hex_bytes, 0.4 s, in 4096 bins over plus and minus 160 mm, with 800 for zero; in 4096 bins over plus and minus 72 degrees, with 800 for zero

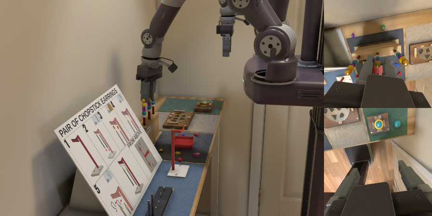R 277 307 1691, 1 100 0, 23 0 97, 94. L -63 409 1362, -12 99 8, 56 0 83, 27. Base. Camera 1389, -1 31 95, 100 2 0

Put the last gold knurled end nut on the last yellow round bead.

7FC8007FF8008008000006538575AB8047D37A0A20800800800
